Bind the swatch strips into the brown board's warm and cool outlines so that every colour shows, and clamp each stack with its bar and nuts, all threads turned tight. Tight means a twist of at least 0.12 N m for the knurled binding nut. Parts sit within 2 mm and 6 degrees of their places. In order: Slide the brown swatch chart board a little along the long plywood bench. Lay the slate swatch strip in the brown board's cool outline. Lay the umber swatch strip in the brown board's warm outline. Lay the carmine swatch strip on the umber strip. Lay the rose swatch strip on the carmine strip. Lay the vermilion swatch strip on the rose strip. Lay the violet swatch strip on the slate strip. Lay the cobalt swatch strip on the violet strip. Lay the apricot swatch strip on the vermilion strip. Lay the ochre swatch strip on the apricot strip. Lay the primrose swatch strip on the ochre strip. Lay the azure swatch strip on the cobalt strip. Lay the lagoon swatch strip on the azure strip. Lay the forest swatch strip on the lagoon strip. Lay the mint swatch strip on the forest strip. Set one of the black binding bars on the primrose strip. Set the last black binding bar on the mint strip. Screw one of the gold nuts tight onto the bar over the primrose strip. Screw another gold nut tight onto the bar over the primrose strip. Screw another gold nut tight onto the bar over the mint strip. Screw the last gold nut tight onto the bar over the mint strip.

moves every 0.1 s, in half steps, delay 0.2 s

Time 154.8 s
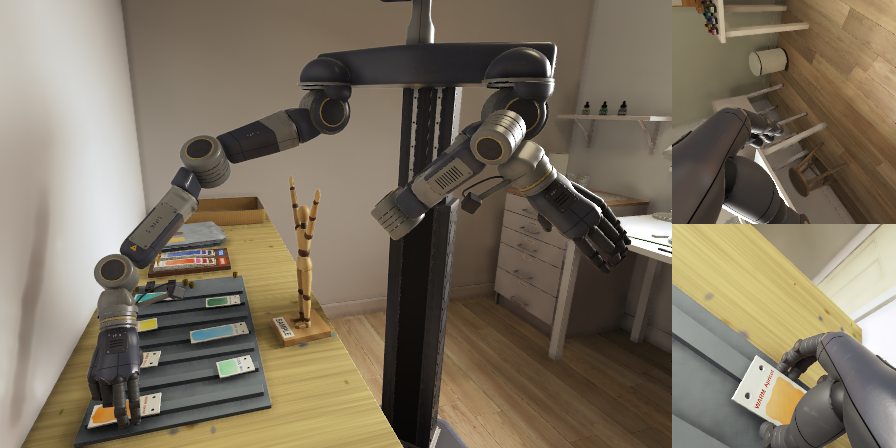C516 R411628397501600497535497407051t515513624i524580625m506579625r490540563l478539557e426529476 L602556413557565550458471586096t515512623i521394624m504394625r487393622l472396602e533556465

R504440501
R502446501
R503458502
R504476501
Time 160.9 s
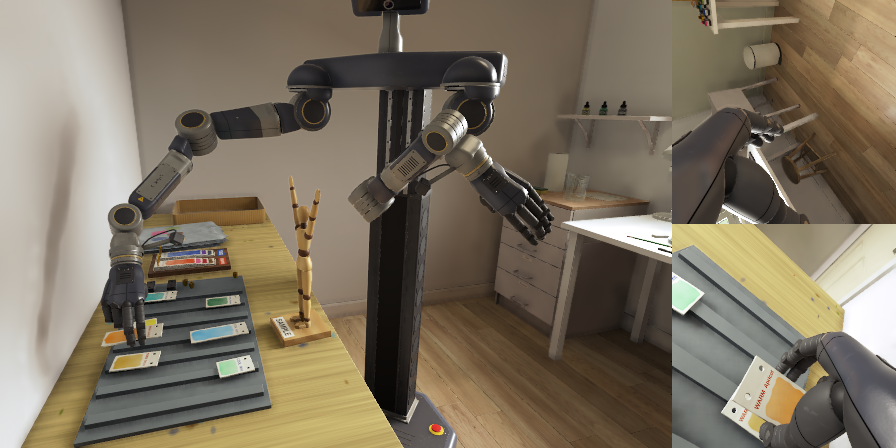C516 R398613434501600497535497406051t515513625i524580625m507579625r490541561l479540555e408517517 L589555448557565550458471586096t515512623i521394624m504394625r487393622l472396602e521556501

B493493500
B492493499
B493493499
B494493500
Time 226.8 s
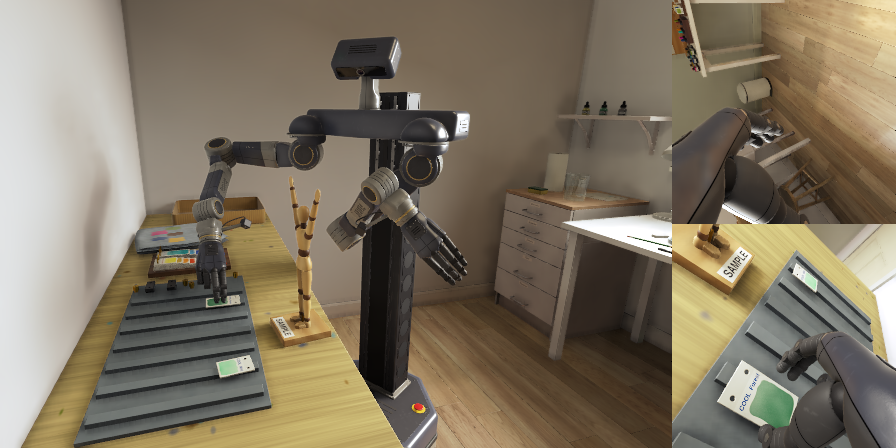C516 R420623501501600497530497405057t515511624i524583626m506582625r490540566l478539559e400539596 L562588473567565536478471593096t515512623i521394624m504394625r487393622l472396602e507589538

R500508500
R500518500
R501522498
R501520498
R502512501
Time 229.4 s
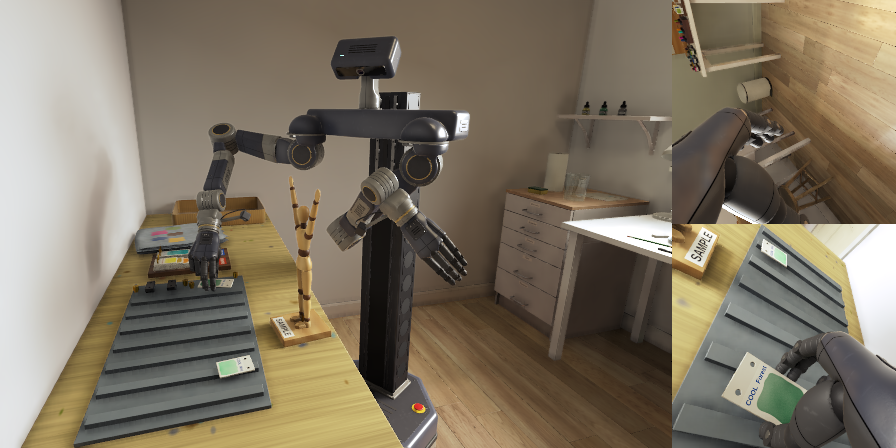C516 R411618512499600497502497400051t515514624i524580626m506580625r490540562l479539556e403523604 L562588473567565536478471593096t515512623i521394624m504394625r487393622l472396602e507589538

R471492538499546502500
R467492543500550500500
R454490558500568500500
R442488574500588500500e547578568
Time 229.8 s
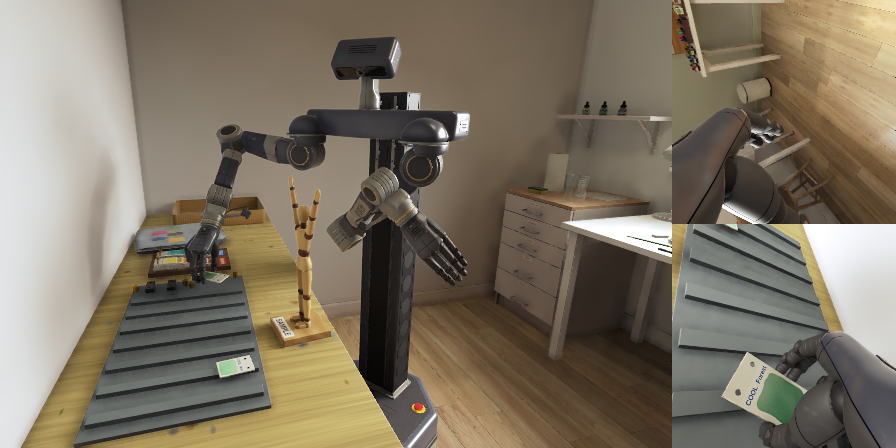C516 R404616522499600497463497407051t515514624i524580626m506580625r490540562l479539556e408534620 L562588473567565536478471593096t515512623i521394624m504394625r487393622l472396602e507589538

R438488581502596501500e540566548
R437492582502596501500e527552524
R437496582502594501500e517544510
R437498582502594501500e508540496
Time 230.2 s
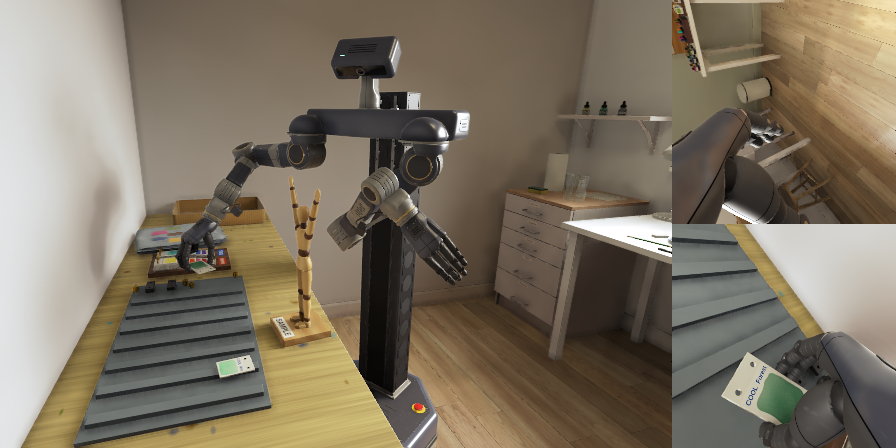C516 R392614537498600498417497445051t515514624i524580626m506580625r490540562l479539556e417549631 L562588473567565536478471593096t515512623i521394624m504394625r487393622l472396602e507589538

R437500582502596501500e498532486
R437500582500596500500e490526476
R435498581501596498500e486524471
R437500582503594500500e484522467
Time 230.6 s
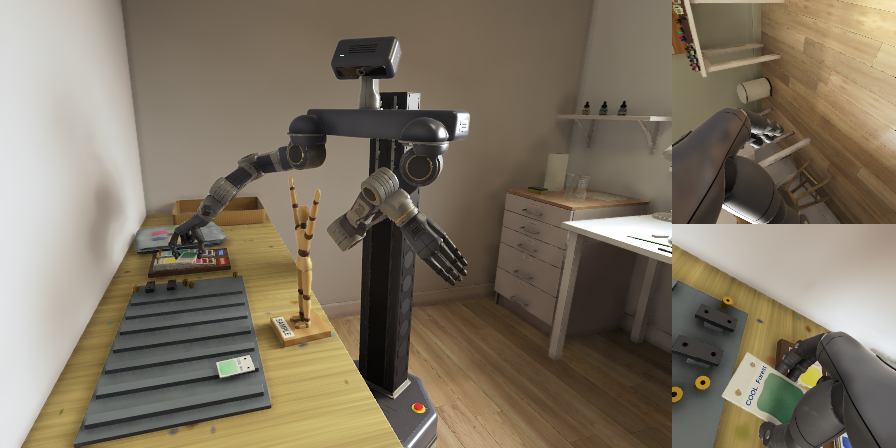C516 R378614556497600499401497514051t515514624i524580626m506580625r490540562l479539556e418557629 L562588473567565536478471593096t515512623i521394624m504394625r487393622l472396602e507589538

R437500582503594500500e481516464
R438500581501592498500e481514464
R442502574501578498500e482508467
R450506563502560501500e486502475
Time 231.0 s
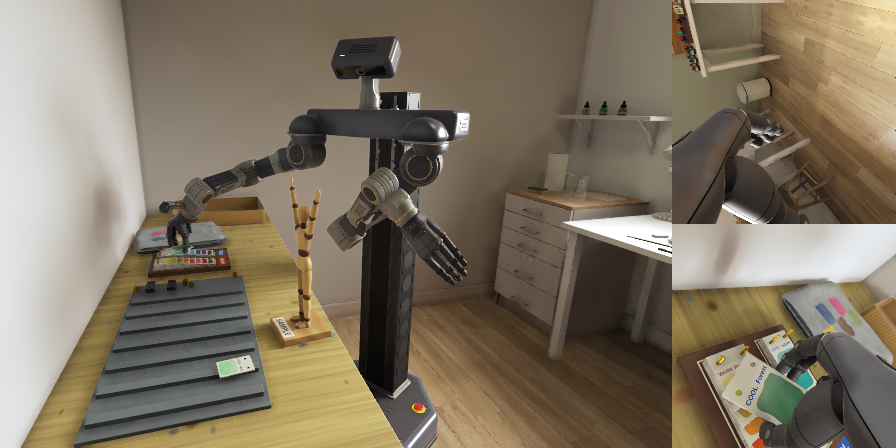C516 R364614574498600502435497576051t515514624i524580626m506580625r490540562l479539556e415561623 L562588473567565536478471593096t515512623i521394624m504394625r487393622l472396602e507589538

R466510545502532501500
R481512526502510501500
R495508511
R500500503
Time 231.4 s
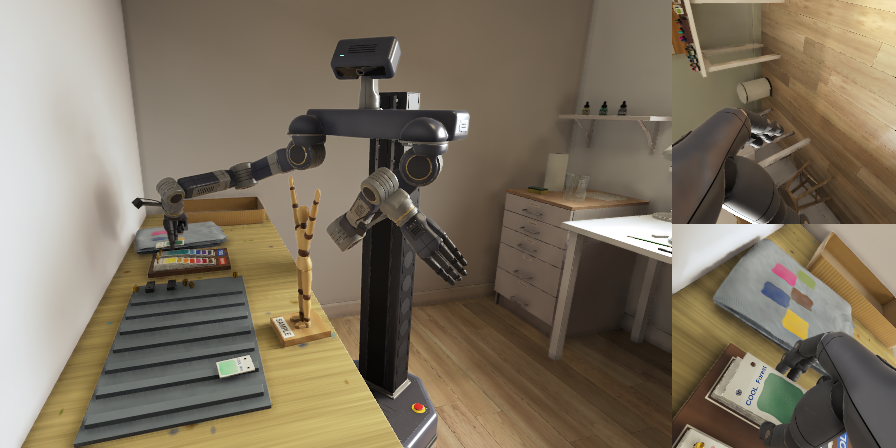C516 R354616587500600503467497594051t515514624i524580626m506580625r490540562l479539556e414561620 L562588473567565536478471593096t515512623i521394624m504394625r487393622l472396602e507589538

hold
hold
R503502500498500503500
R504504501498500506500
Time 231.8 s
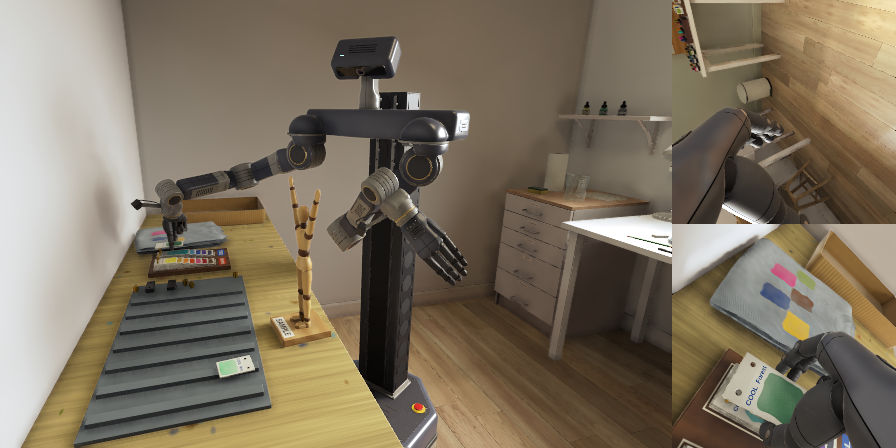C516 R353617588499600503467497594051t515514624i524580626m506580625r490540562l479539556e414562620 L562588473567565536478471593096t515512623i521394624m504394625r487393622l472396602e507589538

R504504501
R503504500499500502500
R503504500
R503502500
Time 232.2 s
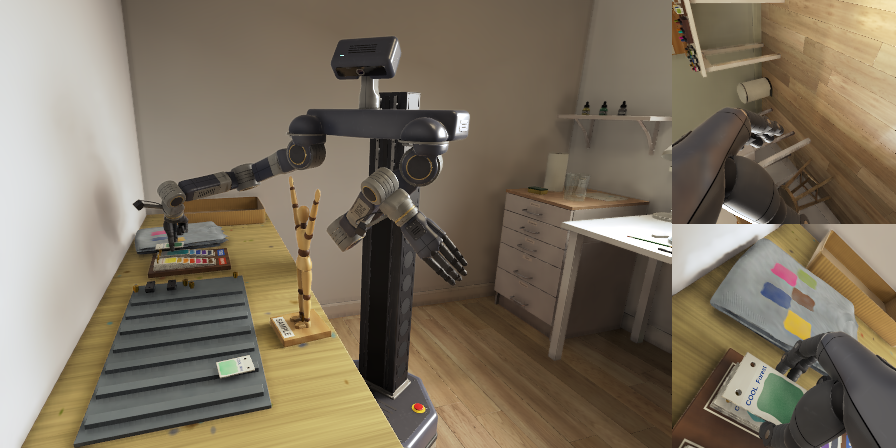C516 R354618587496600502467497594051t515514624i524580626m506580625r490540562l479539556e415563621 L562588473567565536478471593096t515512623i521394624m504394625r487393622l472396602e507589538

R502500501
R500502503
R502502501
hold
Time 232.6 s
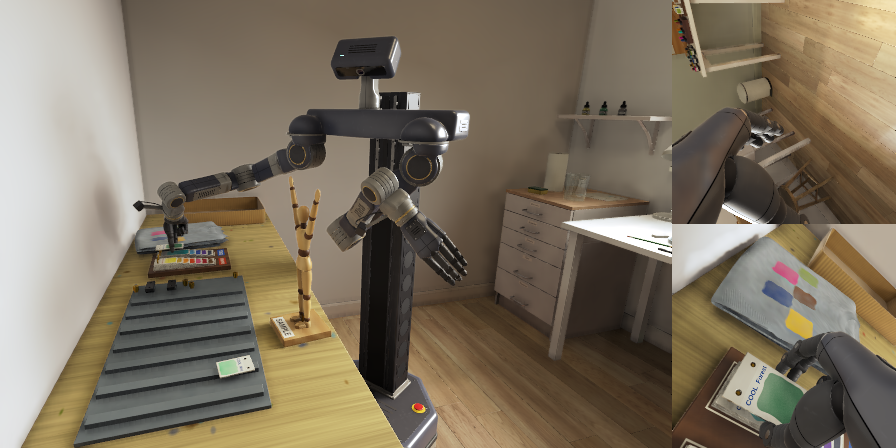C516 R353619588496600502467497594051t515514624i524580626m506580625r490540562l479539556e415563621 L562588473567565536478471593096t515512623i521394624m504394625r487393622l472396602e507589538

Rt502504500m500498500r500501499l500501499
R503500500
hold
hold
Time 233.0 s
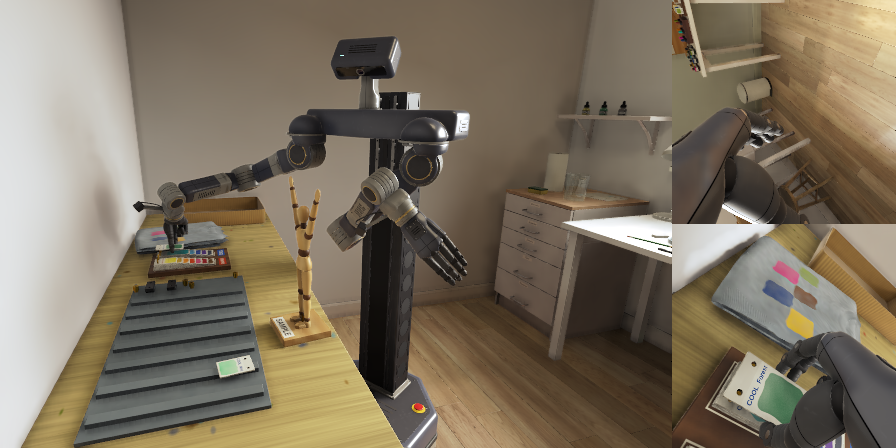C516 R354620588496600502467497594051t516514625i524580626m506580625r490541561l479540556e415563621 L562588473567565536478471593096t515512623i521394624m504394625r487393622l472396602e507589538

hold
R504498501
hold
Rt500504500
hold
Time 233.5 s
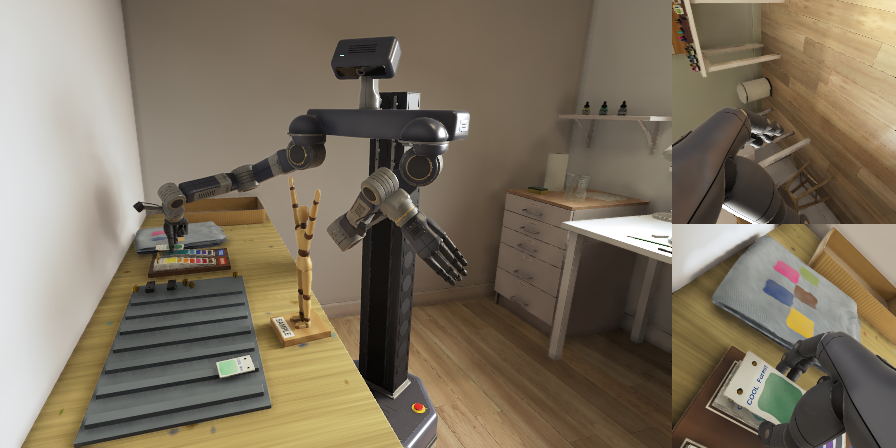C516 R354620588496600502467497594051t516514625i524580626m506580625r490541561l479540555e415564621 L562588473567565536478471593096t515512623i521394624m504394625r487393622l472396602e507589538

hold
R503502500
R503508500
R503510500
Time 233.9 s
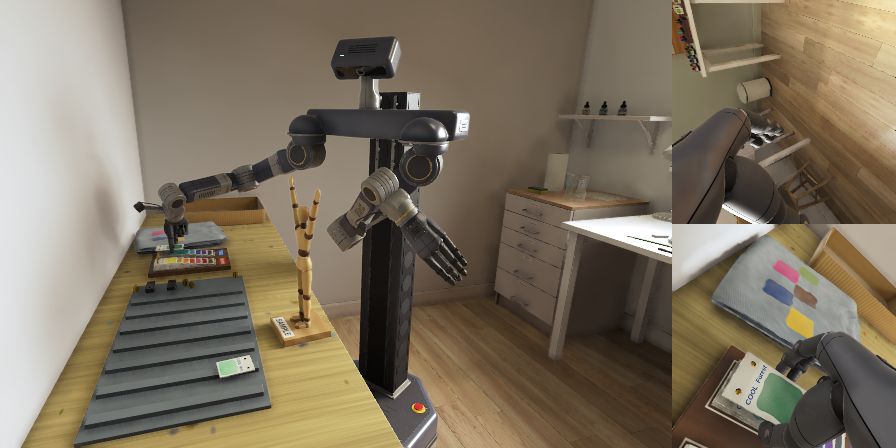C516 R354620588496600502467497594051t516514625i524580626m506580625r490541561l479540555e415564621 L562588473567565536478471593096t515512623i521394624m504394625r487393622l472396602e507589538

R500508500t499504500
R502506501
R503504502
R503504502
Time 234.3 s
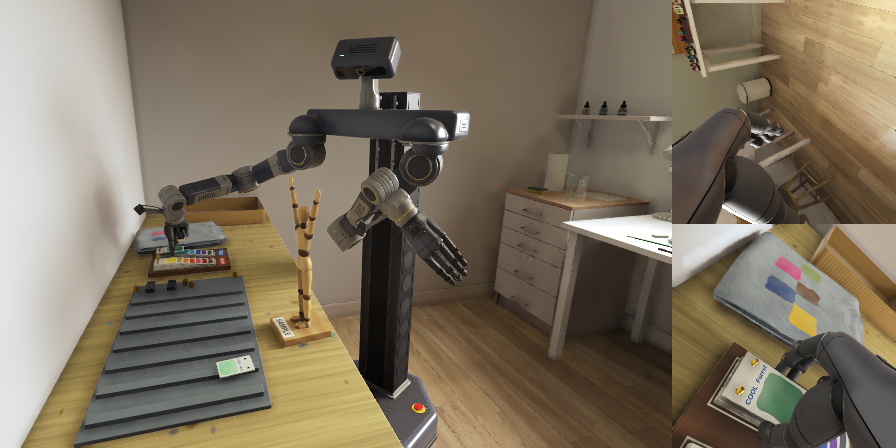C516 R354622587496600502467497594051t515514625i524580626m506580625r490541561l479540555e415565620 L562588473567565536478471593096t515512623i521394624m504394625r487393622l472396602e507589538

R504504501
R503504500
R503502500t500503500m500499500
R503502500t500501500i500499500
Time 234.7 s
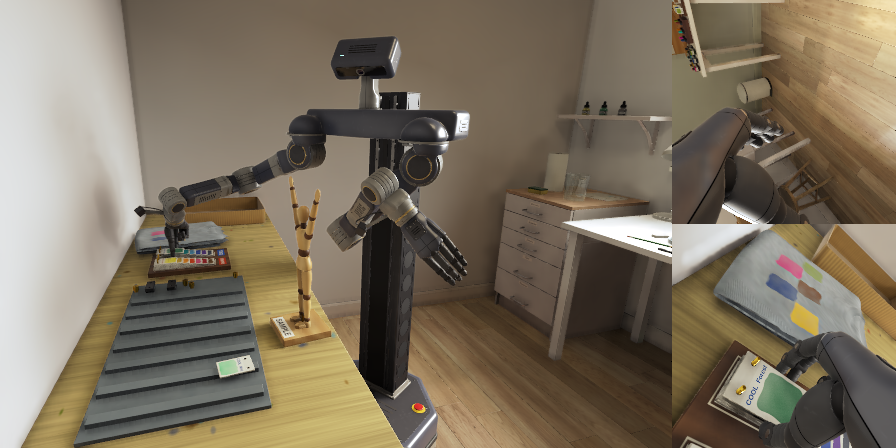C516 R354623588496600502467497594051t515514625i524580626m506580625r490541561l479540555e416566620 L562588473567565536478471593096t515512623i521394624m504394625r487393622l472396602e507589538

Rt500499500i500501500m500501500
R503500500t500498500i500503500m500502500
Rt500496500i500504500m500504500
Ri500504500
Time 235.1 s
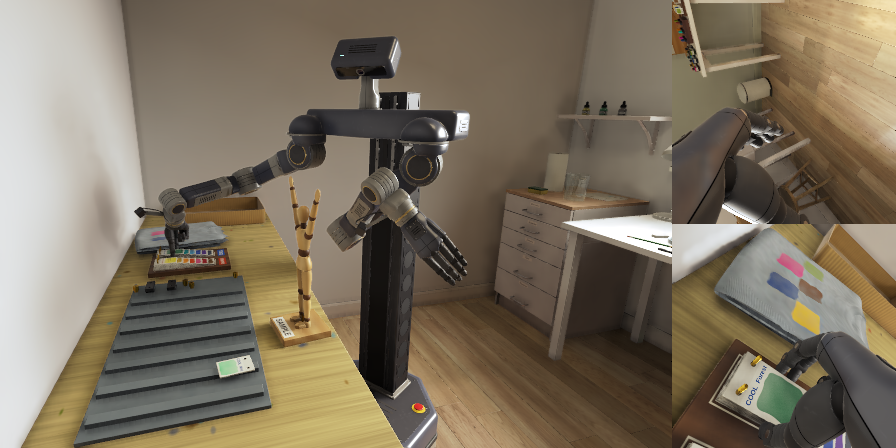C516 R354624588496600502467497594053t515512625i524581626m506581626r490541561l479540555e416566620 L562588473567565536478471593096t515512623i521394624m504394625r487393622l472396602e507589538

Rm500503500r500500502l500500501
R502494501i500501500l500499502
R502482501l500499503
R503466500t500502500i500498500m500498500r500499504l501499503e493482503
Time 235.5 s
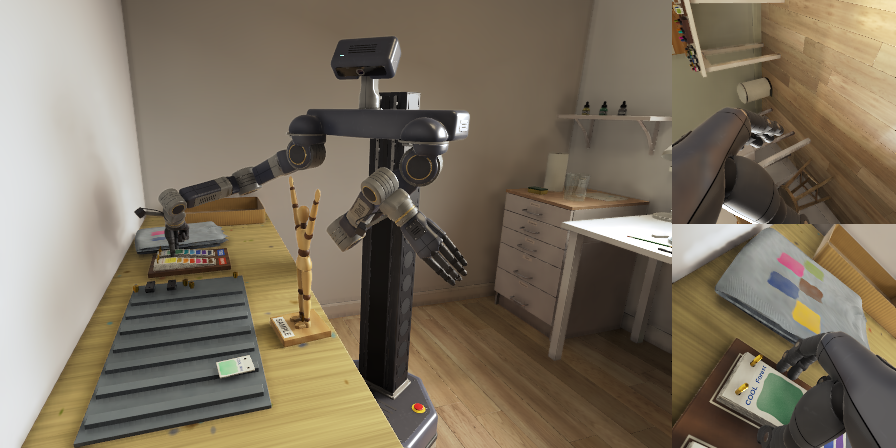C516 R354624588496600502467497594060t515509625i524585626m506584626r490541563l478540556e416566620 L562588473567565536478471593096t515512623i521394624m504394625r487393622l472396602e507589538

R507456490t500503500i500499500r500500502e490478500
R512454479500496500500t500501500i500498500r500500502e488480496
R525468454500484500500t500502500m500498500e490490490
R538484429500470500500t500502499r500500498l500500498e490498486
